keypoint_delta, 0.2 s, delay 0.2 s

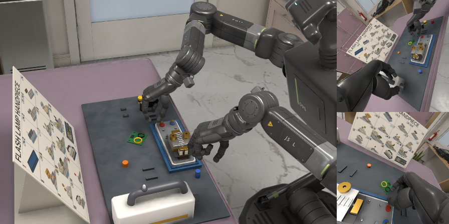R -18 870 1130, -3 99 -14, -99 -4 -12, 6, tips 15 32 124, 16 63 125, 6 44 75, -10 40 66, -21 39 60. L 128 770 848, 0 100 -1, 93 -1 -36, 25, tips 15 -27 124, 24 -67 125, 6 -67 125, -10 -40 66, -22 -39 59. Camera 950, 2 60 80, 100 -3 0

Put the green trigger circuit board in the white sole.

R499506499505501502496501503t500500500i499500500m500500500r500500500l500500500 L500500500495500503504500499t500500500i500499500m500500500r500500500l501500500
